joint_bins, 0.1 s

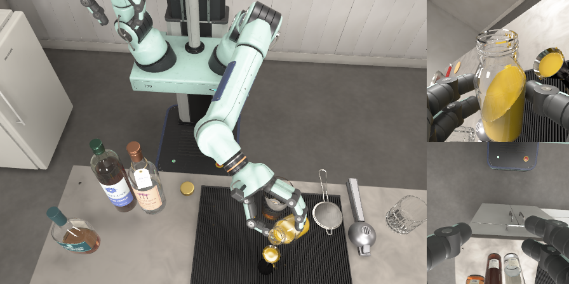R joints -65 18 -41 60 -70 151 -131, 434 -122 412, 0 0 -100, 0 100 0, 62, tips 0 -43 176, 15 41 178, -15 41 178. L joints -11 47 1 67 108 -74 -24, 873 337 177, 60 68 -41, 22 -64 -73, 51, tips 0 41 177, 15 -32 178, -15 -33 178. Torso joints 510. Camera 1177 190 956, -56 -5 -82, -8 100 0

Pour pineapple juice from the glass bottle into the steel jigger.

128 128 128 128 128 128 128 104 128 128 128 128 128 128 128 128 128 130 120 133 135 125 141 126 60 128 128 128 128 128 128 128 128 128 128
